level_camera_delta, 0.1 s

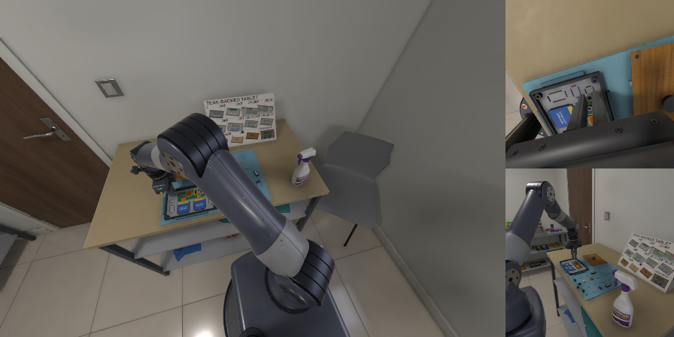R -337 628 389, 1 100 0, -24 0 97, 11. Base. Camera 675, 0 77 63, 100 0 0

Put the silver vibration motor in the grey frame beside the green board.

R498500500500500501497 B500500500
